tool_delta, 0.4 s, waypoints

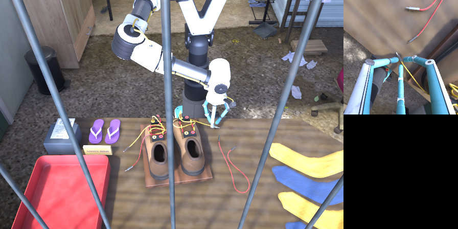R 167 1006 910, 0 100 0, -97 0 -24, 17, tips 0 -15 199, 13 7 199, -13 8 200. Base. Camera 1835, -1 72 69, 100 2 0

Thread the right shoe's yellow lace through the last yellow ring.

R497496518499501502501t500499500i500500500m500500500 B500500500
